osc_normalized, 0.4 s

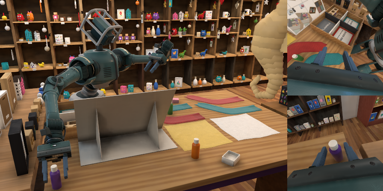R 489 -849 49, 64 -61 -47, -69 -72 -1, 53. L 418 -18 238, -30 -69 -66, -92 40 0, 50. Base. Camera 1056 -1271 560, -45 83 -33, 88 47 -1

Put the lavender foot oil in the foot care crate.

[0.000, 0.000, 0.000, 0.000, 0.000, 0.000, 0.22, 0.000, 0.000, 0.000, 0.000, 0.000, 0.000, 0.09, 0.000, 0.000, 0.000]
